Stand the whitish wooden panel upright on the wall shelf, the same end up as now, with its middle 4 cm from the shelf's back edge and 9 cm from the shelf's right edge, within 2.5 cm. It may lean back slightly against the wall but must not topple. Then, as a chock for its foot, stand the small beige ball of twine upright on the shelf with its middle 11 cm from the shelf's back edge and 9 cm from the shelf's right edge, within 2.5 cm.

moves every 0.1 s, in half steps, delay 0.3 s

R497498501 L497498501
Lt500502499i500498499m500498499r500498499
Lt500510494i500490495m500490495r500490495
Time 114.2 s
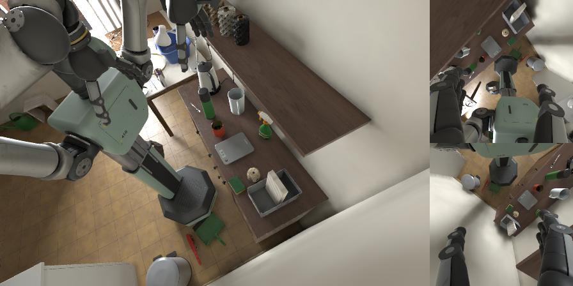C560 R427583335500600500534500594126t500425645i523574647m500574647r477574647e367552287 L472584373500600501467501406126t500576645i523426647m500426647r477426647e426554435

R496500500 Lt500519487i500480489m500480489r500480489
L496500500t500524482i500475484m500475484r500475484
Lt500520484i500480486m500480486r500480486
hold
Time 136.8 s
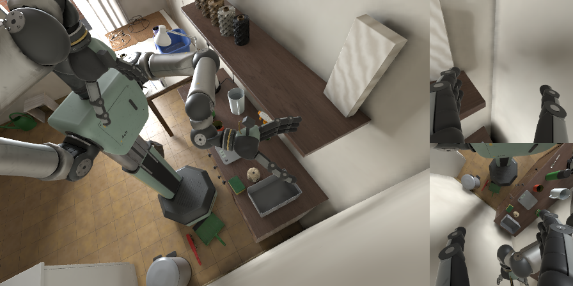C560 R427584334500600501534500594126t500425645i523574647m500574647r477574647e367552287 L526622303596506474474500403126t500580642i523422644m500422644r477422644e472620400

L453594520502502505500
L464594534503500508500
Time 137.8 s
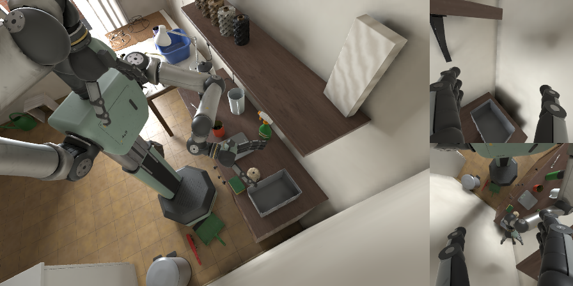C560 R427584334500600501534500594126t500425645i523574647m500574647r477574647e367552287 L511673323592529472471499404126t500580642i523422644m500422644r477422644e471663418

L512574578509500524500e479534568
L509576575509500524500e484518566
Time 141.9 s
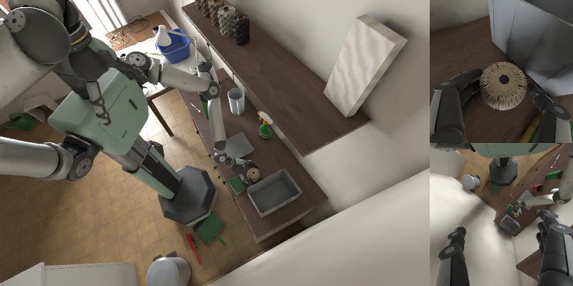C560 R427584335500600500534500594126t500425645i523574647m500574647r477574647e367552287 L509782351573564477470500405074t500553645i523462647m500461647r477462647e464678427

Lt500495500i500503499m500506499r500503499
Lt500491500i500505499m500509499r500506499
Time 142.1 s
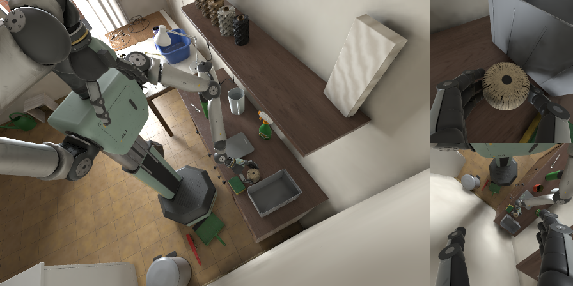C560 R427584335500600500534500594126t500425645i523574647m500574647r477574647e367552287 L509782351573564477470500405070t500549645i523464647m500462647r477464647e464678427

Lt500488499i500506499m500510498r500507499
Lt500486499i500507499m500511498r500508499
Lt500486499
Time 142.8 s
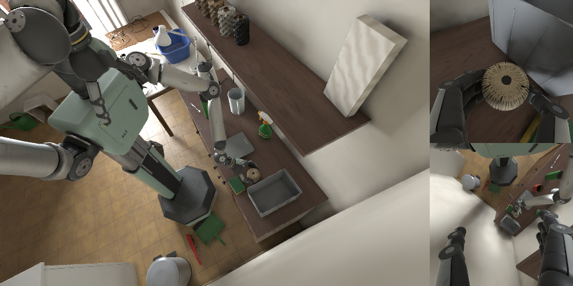C560 R427584335500600500534500594126t500425645i523574647m500574647r477574647e367552287 L509782351573564477470500405068t500548645i523467646m500463646r477466646e464678427

L498476499
L498454499
L500436500
L497430501
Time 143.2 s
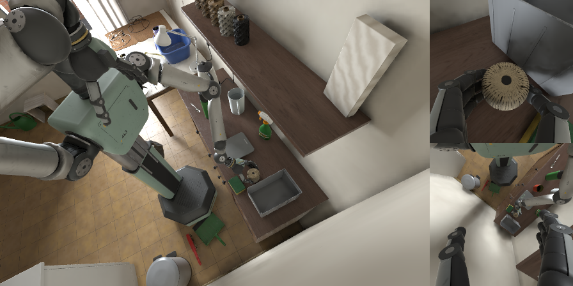C560 R427584334500600500534500594126t500425645i523574647m500574647r477574647e367552287 L509781351573564477470500405067t500548645i523467646m500463647r477466646e465677428

L499438502
L497460501
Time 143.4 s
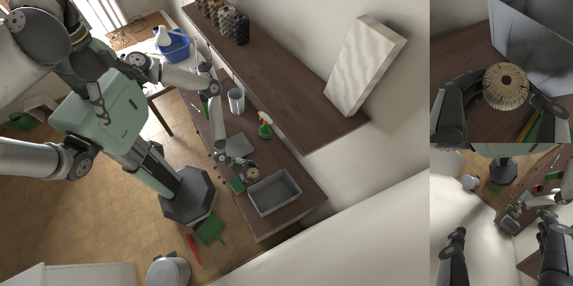C560 R427584334500600500534500594126t500425645i523574647m500574647r477574647e367552287 L509775351573564477470500405067t500548645i523467646m500463647r477466646e467673431

L498478499
hold
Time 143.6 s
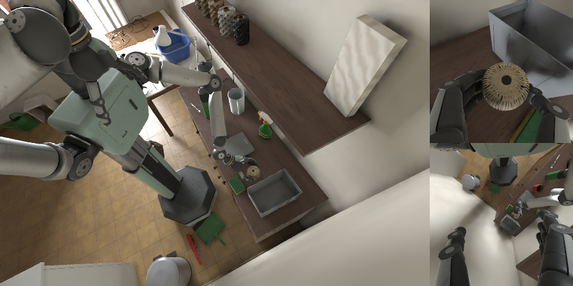C560 R427584335500600500534500594126t500425645i523574647m500574647r477574647e367552287 L509768351573564477470500405067t500548645i523467646m500463647r477466646e468670434

hold
hold
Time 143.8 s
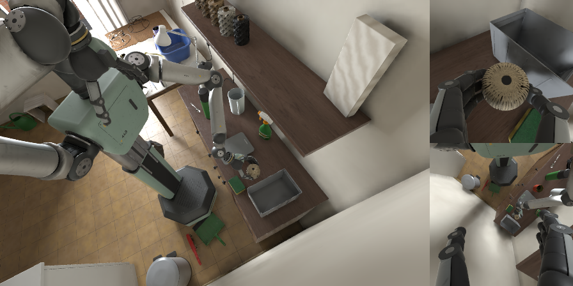C560 R427584335500600500534500594126t500425645i523574647m500574647r477574647e367552287 L509764351573564477470500405067t500548645i523467646m500463647r477466646e469669435

L492474507e500498518
L488446512500498500500
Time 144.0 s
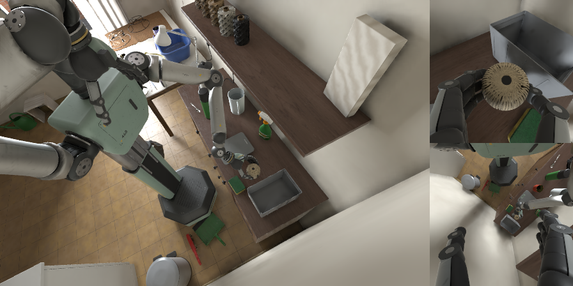C560 R427584335500600500534500594126t500425645i523574647m500574647r477574647e367552287 L509764351573564477470500405067t500548645i523467646m500463647r477466646e469669435

L487420509500496500500
L489404499500494500500
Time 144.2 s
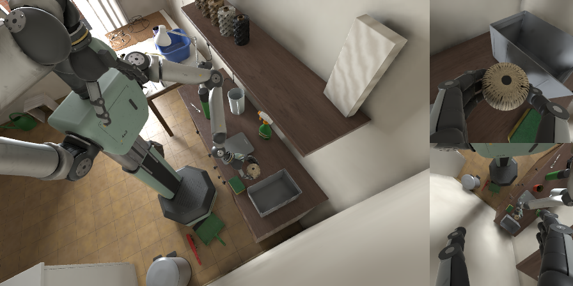C560 R427584334499600500534500594126t500425645i523574647m500574647r477574647e367552287 L509763351573564477470500405067t500548645i523467646m500463647r477466646e469669437

L494396484
L498396471
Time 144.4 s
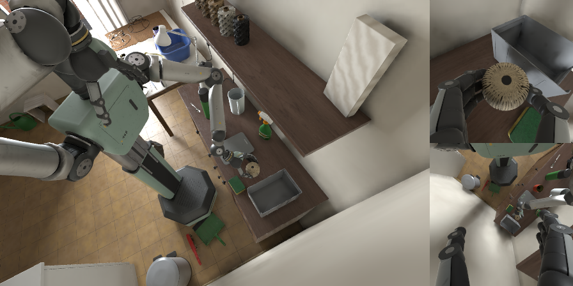C560 R427584334499600500533500594126t500425645i523574647m500574647r477574647e367552287 L507756352573565478471500404067t500548645i523467646m500463647r477466646e469667441

L504400460501498498500e474556485
L508402451
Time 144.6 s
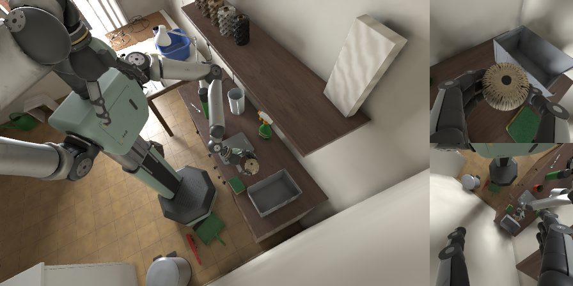C560 R427584335500600500533500594126t500425645i523574647m500574647r477574647e367552287 L507745352573565479473500404067t500548645i523467646m500463647r477466646e468668445

L513406444500496500500
L516404439
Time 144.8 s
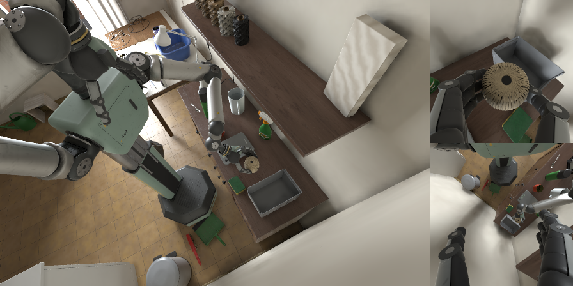C560 R427584335500600500533500594126t500425645i523574647m500574647r477574647e367552287 L507734348574564479473500404067t500548645i523467646m500463647r477466646e465674444

L515410441
L517410437
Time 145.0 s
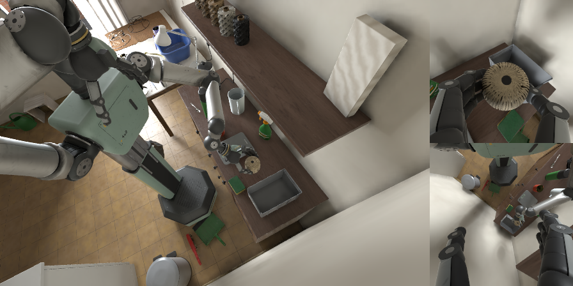C560 R427584335499600500534500594126t500425645i523574647m500574647r477574647e367552287 L508724343574564480474500403067t500548645i523467646m500463647r477466646e461683437

L515412436
L515410436
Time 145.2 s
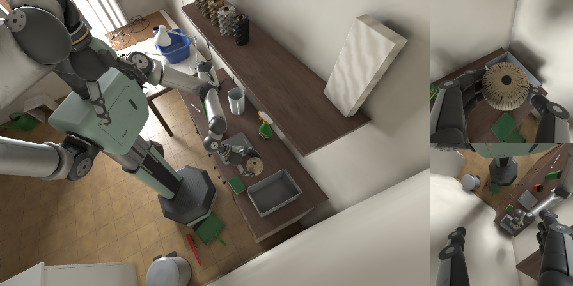C560 R427584335499600500534500594126t500425645i523574647m500574647r477574647e367552287 L510714336574565481475500403067t500548645i523467646m500463647r477466646e457688425

L517408437
L517410441499498497500
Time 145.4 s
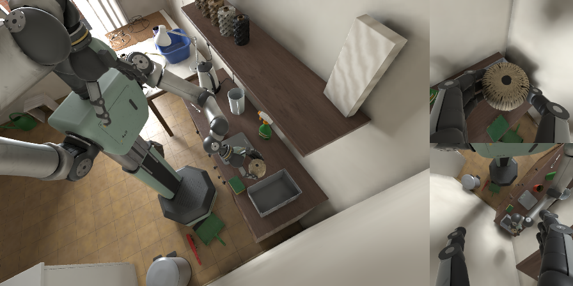C560 R427584334500600500533500594126t500425645i523574647m500574647r477574647e367552287 L512705329574565481475500403067t500548645i523467646m500463647r477466646e455689414

L515408445
L515404450
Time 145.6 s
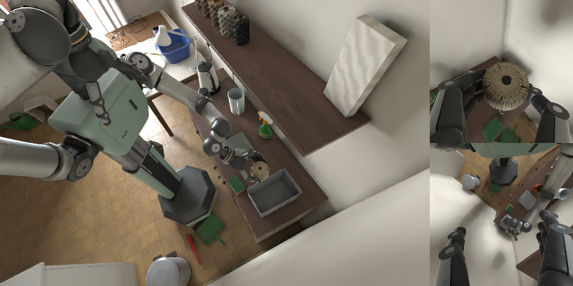C560 R427584334500600500533500594126t500425645i523574647m500574647r477574647e367552287 L514695322574565481475500403067t500548645i523467646m500463647r477466646e455686403

L514400456500498500500
L514398462
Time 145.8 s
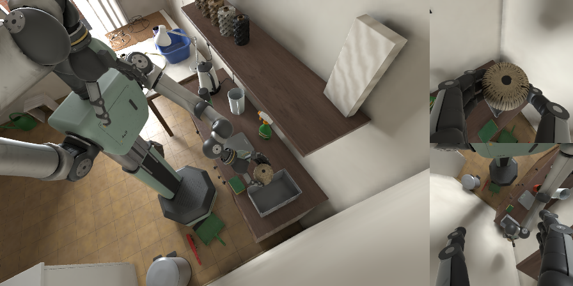C560 R427584334500600500534500594126t500425645i523574647m500574647r477574647e367552287 L517686315574564481476500403067t500548645i523467646m500463647r477466646e455680394

L513396468498498499500
L514394476498496499500
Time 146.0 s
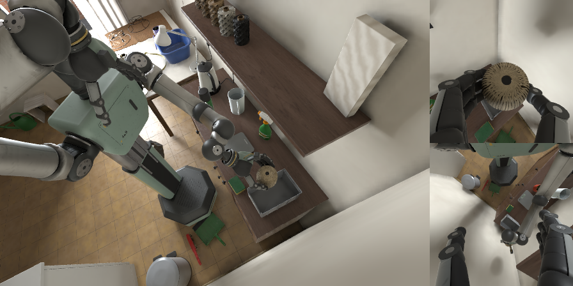C560 R427584334500600500534500594126t500425645i523574647m500574647r477574647e367552287 L519675309574564482476500403067t500548645i523467646m500463647r477466646e456672387

L516394485498496499500
L518390495499496497500
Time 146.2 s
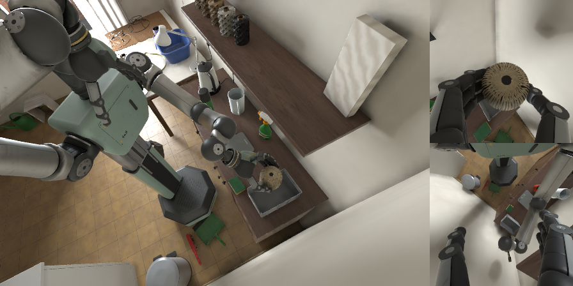C560 R427584334500600500534500594126t500425645i523574647m500574647r477574647e367552287 L520664305574565482477500403067t500548645i523467646m500463647r477466646e456663381

L523392508499494497500
L526394519498492499500e510394494
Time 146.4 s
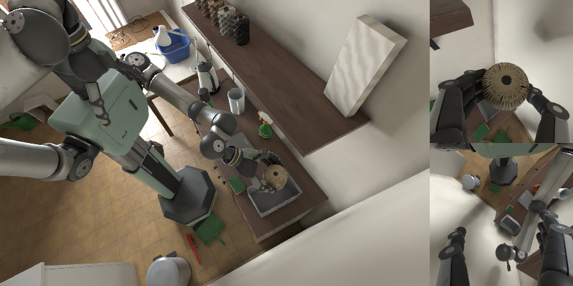C560 R427584334500600500534500594126t500425645i523574647m500574647r477574647e367552287 L522653302574565483478500402067t500548645i523467646m500463647r477466646e457654376

L532402535500490500500e510392502
L539412549500488500500e511402519
